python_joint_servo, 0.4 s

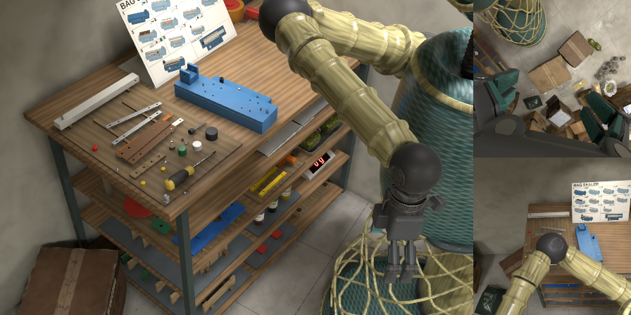R joints 122 -18 100 98 118 84 -63, 291 423 313, 2 4 -100, -1 100 4, 112. Torso joints 578. Base. Camera 601 1130 1276, -1 -71 -70, -100 1 0
arm.servo_j([2.122, -0.313, 1.745, 1.707, 2.057, 1.467, -1.099])
arm.gripper.move(0.112)
torso.move(0.578)
base.move(0.000, 0.000, 0.000)

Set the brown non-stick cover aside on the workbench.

arm.servo_j([2.131, -0.283, 1.688, 1.729, 1.945, 1.336, -1.115])
